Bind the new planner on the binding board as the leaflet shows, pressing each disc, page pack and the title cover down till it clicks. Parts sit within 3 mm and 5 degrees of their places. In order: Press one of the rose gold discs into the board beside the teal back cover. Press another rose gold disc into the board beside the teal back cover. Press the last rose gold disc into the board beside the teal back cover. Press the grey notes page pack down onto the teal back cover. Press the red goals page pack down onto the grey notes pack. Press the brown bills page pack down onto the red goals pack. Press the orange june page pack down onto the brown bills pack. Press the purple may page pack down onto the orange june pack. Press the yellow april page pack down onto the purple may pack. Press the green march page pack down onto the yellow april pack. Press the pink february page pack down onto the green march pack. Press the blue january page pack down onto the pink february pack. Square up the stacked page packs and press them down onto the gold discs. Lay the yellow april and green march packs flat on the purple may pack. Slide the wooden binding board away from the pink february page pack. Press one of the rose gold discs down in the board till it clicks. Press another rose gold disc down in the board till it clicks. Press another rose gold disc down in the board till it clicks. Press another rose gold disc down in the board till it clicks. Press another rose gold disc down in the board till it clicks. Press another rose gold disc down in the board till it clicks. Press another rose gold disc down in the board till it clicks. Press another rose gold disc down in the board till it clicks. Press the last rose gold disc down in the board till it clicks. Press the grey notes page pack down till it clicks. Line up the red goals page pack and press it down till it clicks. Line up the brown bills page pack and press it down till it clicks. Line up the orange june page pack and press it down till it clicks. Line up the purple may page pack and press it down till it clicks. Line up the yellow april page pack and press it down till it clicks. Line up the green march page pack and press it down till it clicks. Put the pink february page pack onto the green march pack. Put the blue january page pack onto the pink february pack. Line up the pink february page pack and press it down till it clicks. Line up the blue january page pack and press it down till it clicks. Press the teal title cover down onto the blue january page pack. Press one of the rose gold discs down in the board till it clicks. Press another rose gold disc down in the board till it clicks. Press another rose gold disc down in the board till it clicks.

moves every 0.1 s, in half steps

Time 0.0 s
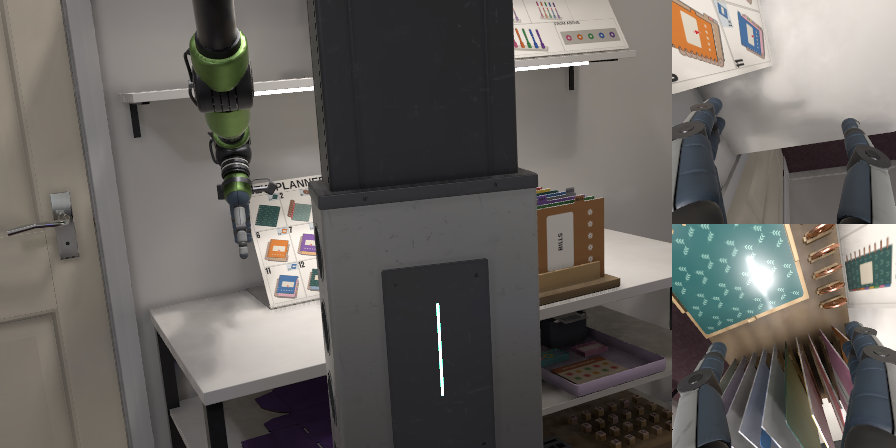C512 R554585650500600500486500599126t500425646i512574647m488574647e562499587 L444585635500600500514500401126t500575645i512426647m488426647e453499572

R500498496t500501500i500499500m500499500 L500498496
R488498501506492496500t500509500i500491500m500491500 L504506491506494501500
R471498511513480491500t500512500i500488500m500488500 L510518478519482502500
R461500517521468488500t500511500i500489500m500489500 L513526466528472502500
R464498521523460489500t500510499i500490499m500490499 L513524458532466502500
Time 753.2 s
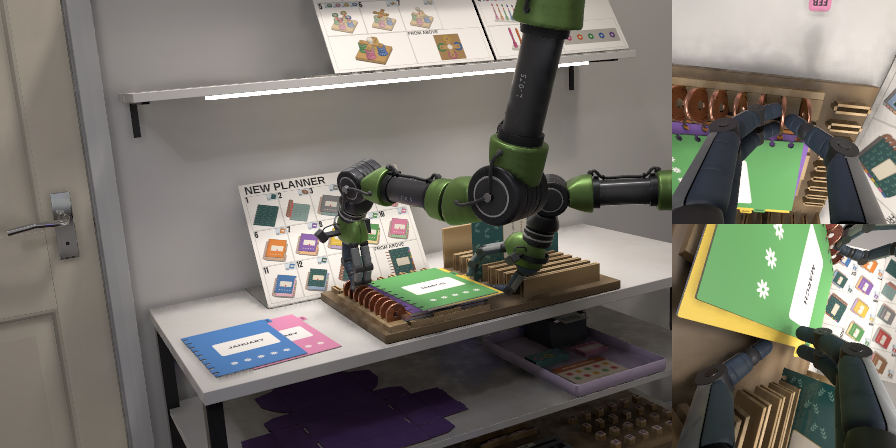C512 R569612626427555541453416527026t500478645i512521647m488521646e684556584 L503610630501600497460503592003t500510644i512490646m488489646e569553552

L502490501t500500499
L502486501
L502482501i500501499m500501499
Rt500499501 L501478503
L498478508
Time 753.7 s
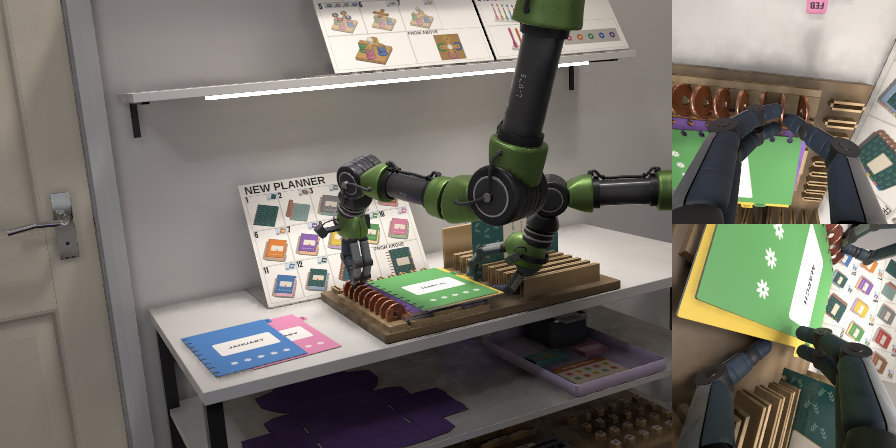C512 R569612626427555541453416527027t500477645i512521647m488521646e684556584 L503607630501600497460503592003t500509644i512490645m488490645e569553553

L492482518t500502501i500499500m500500501
L488490525t500503501i500498501m500499501
L488498530t500503502m500498501
L491502524
L496506514
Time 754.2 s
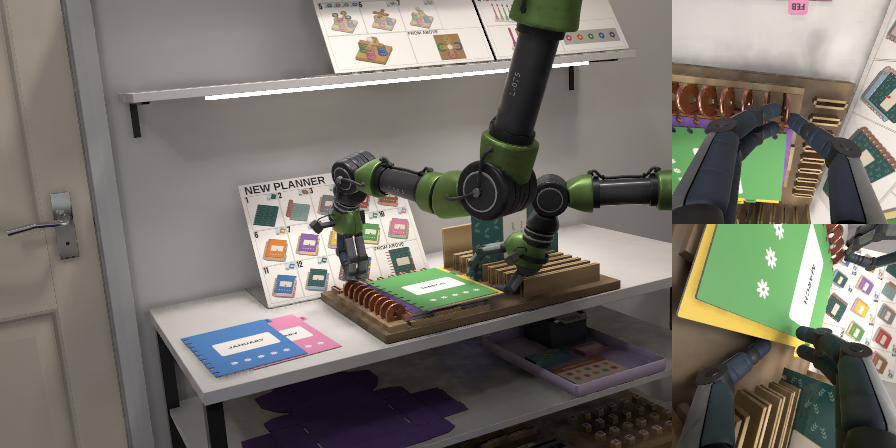C512 R569612626427555541453416527027t500477646i512521647m488521646e684556584 L501606635501600497460503592008t500513645i512488646m488488646e566551557

L500504504t500501500
hold
hold
Rt500500499
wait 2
L502504501
L502508501497500501500
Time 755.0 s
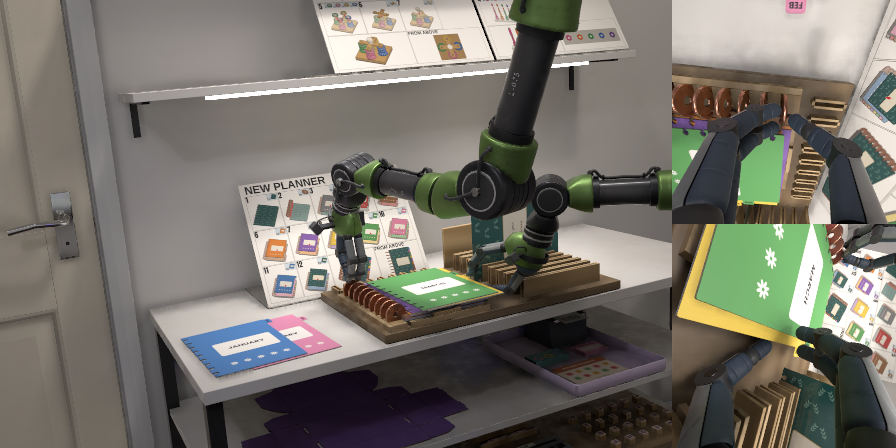C512 R569612626427555541453416527026t500478645i512521647m488521646e684556584 L500607636501600497460503592008t500514645i512488646m488488646e565551557

L502510501
Rt500500501 L503510499
L503510497
L503508497
hold
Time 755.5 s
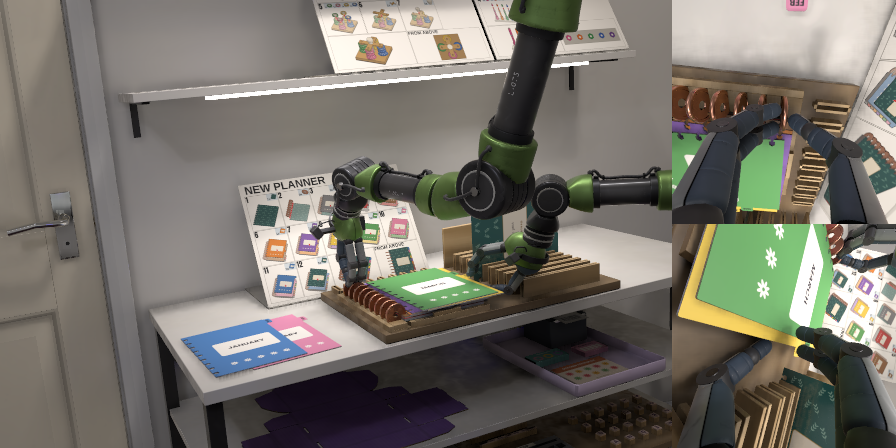C512 R569612626427555541453416527026t500478646i512521647m488521646e684556584 L500609636501600496460504592008t500514645i512488646m488488646e565551558

hold
hold
L503500499t500496500i500503500m500503500
L503502499t500495500i500504500m500504500
Li500504500m500504500
Lt500501500i500504500m500504500
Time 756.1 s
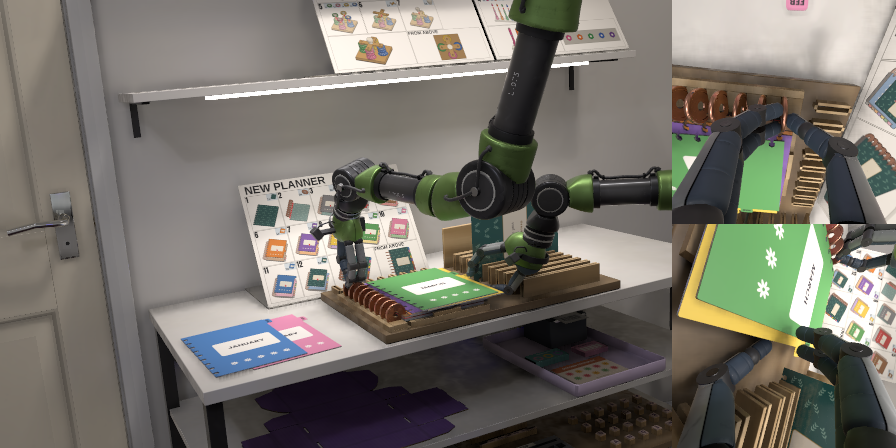C512 R569612626427555541453416527026t500478646i512521647m488521646e684556584 L500610636501600496460504591003t500510646i512491647m488491647e565551558

L503502499t500497498i500502499m500502499
Lt500492496i500504498m500504498
Lt500488495i500506497m500506497
Rt500499499
Lt500491496i500507497
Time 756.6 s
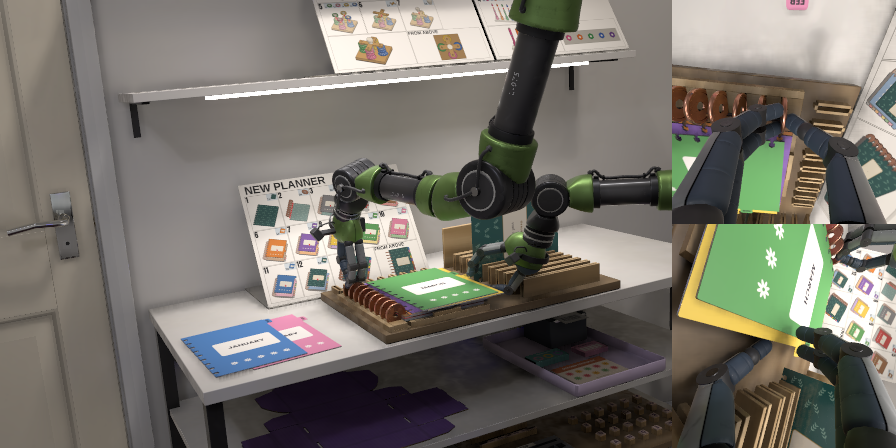C512 R569612626427555541453416527026t500478645i512521647m488521646e684556584 L501610636501600496460504591001t500509645i512491646m488491646e565551558

Lm500507497
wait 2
L503496499
Rt500500501 L503494499
L503492499
L503490499
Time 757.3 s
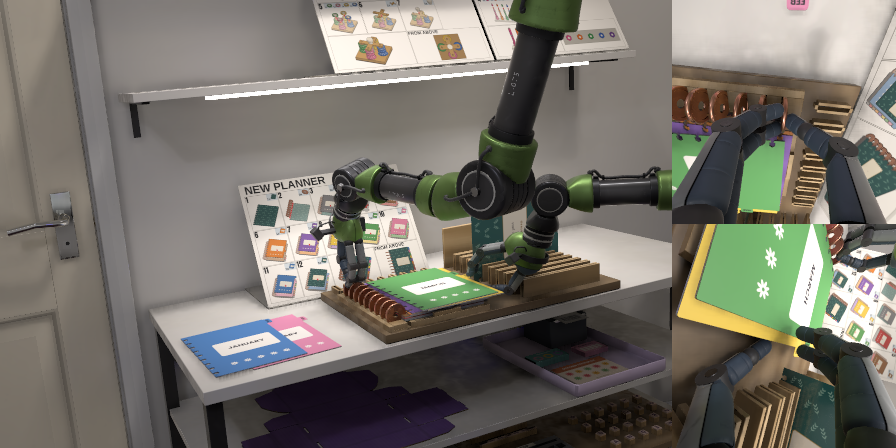C512 R569612626427555541453416527027t500478645i512521647m488521646e684556584 L501610635501600496460504591001t500509645i512491646m488491646e565551557

L503488499
hold
L502492501
hold
hold
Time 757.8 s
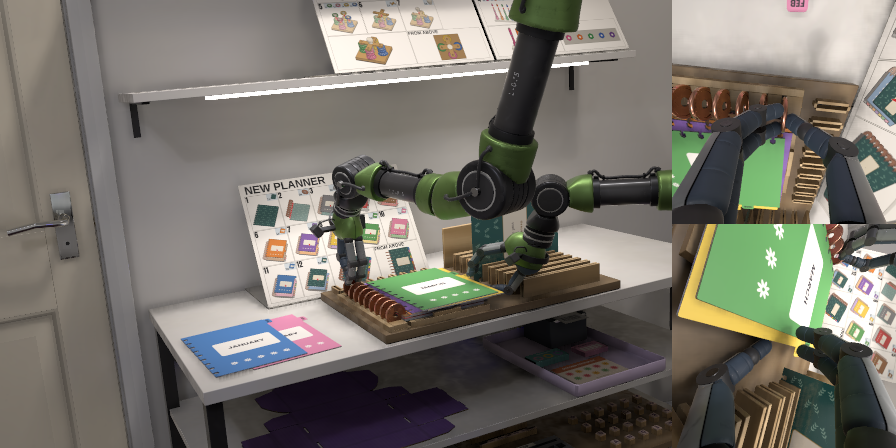C512 R569612626427555541453416527026t500478646i512521647m488521646e684556584 L501608635501600496460504591001t500509645i512491646m488491646e565551557

hold
L503500499t500489495i500509496m500509496
L503504499t500480489i500517492m500516492
L503506499t500473483i500522488m500522488
L503506499
L503506499t500474484i500522488
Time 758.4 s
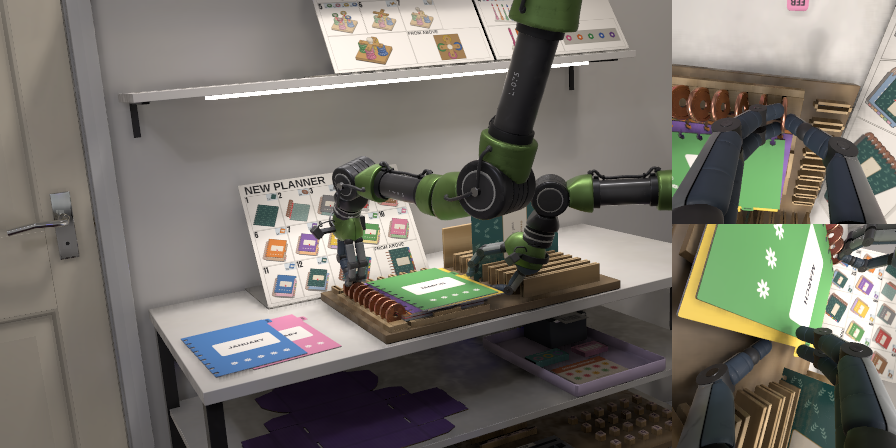C512 R569612626427555541453416527026t500478646i512521647m488521646e684556584 L501609635501600496460504591000t500508644i512492646m488492646e565551557

L502506501t500475485
L503508499
Rt500500499 L503508499
L503512497
L503518497
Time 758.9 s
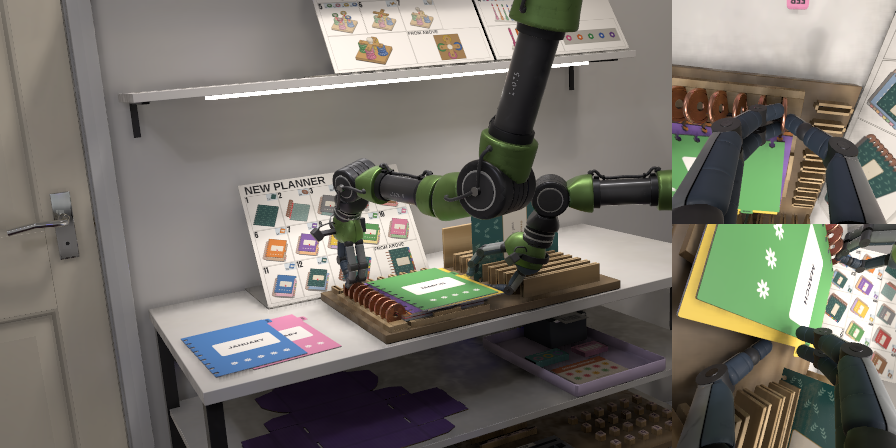C512 R569612626427554541453416527026t500478645i512521647m488521646e684556584 L501610635501600496460504591000t500508644i512492646m488492645e565551558

Rt500499500
hold
Lt500474484i500521489m500521489
Rt500498501
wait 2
L503512497
L503506497
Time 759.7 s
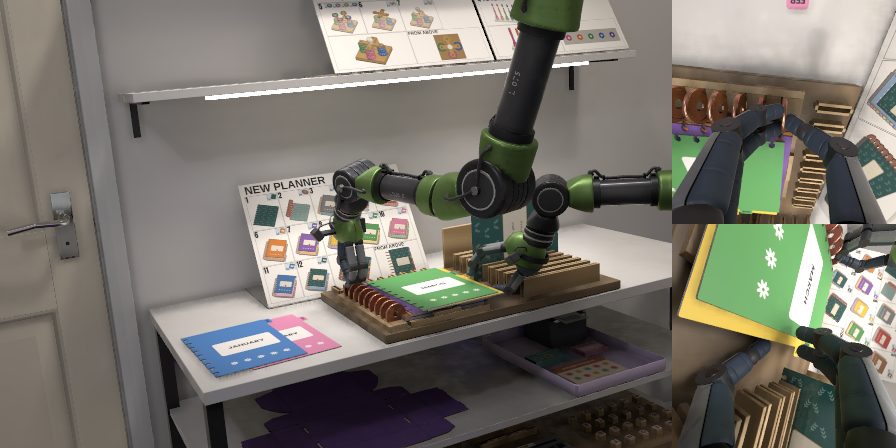C512 R569612626427554541453416527027t500477646i512521647m488521646e684556584 L501610636501600496460504591000t500508644i512492645m488492645e565551558

L503500499
L503496499
L503494499
L503490499
L503488499
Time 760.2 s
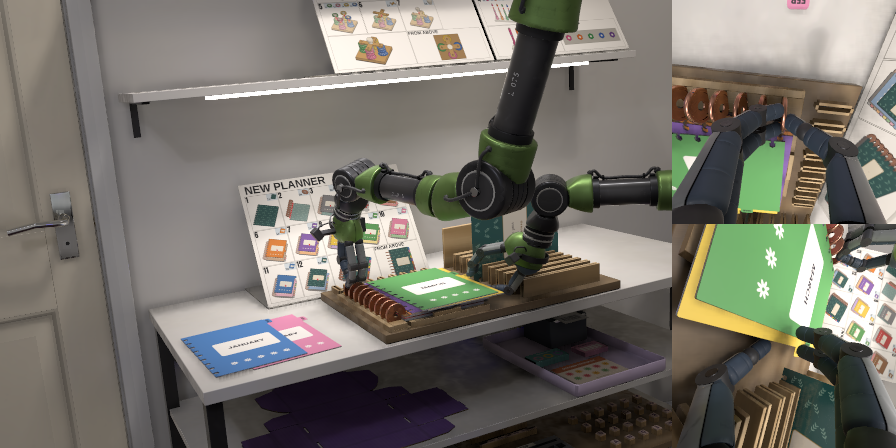C512 R569612626427555541452416527027t500477646i512521647m488521646e684556584 L501610635501600496460504591000t500508644i512492646m488492645e565551558

Rt500501500
hold
L502492501
hold
hold
hold
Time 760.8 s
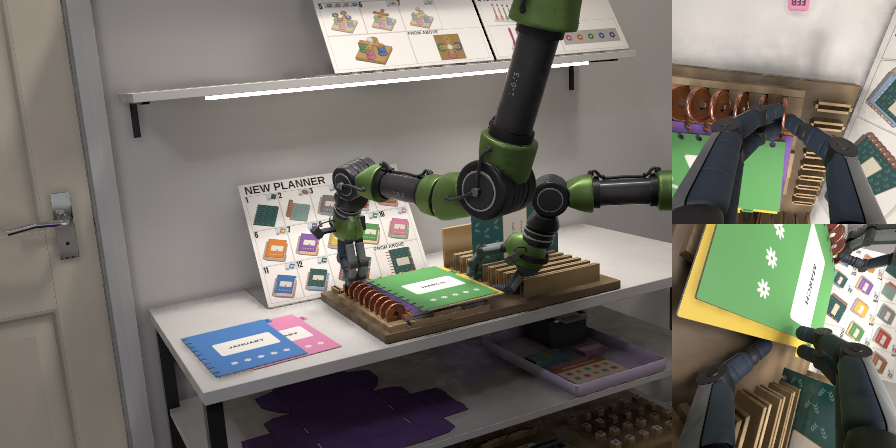C512 R569612626427555541453416527026t500478646i512521647m488521646e684556584 L501609635501600496460504591000t500508644i512492646m488492645e565551557

L502500501
Rt500499499 L502506501
hold
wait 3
Rt500500501 Lt500486493i500511495m500511495
Lt500501500i500501500m500501500
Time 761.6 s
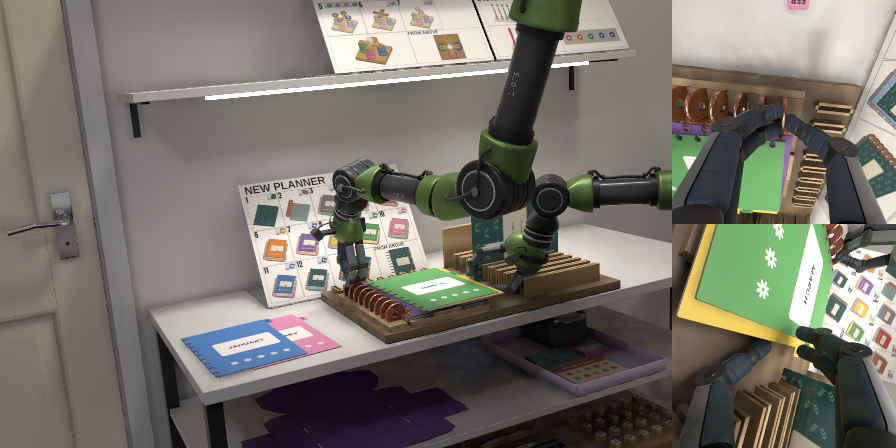C512 R569612626427555541453416527026t500478645i512521647m488521646e684556584 L501610635501600496460504591000t500508644i512491646m488491646e565551558

L502498501t500502500i500499500m500499500
L502498501t500501500m500499500
L502496501
L502494501
R504500495 L502490501
R507500490t500499500 L502486501
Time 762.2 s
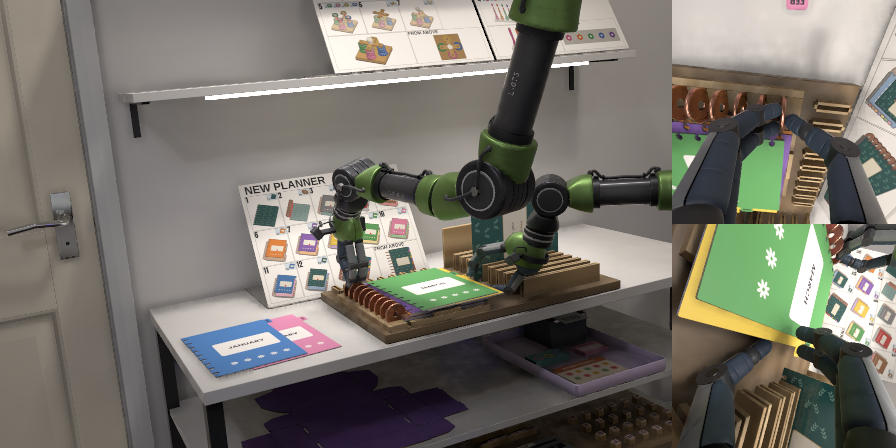C512 R569612626427555541453416527026t500478646i512521647m488521646e684556584 L501609636501600496460504591004t500510644i512489646m488489646e565551558

R510500483 L503480499i500502499m500502499
R514498475 L503474497
R514498469 L506474492i500502499
R515498467 L509478484t500501500i500499500m500499500
R513496466 L517482468t500502501i500498501m500498501
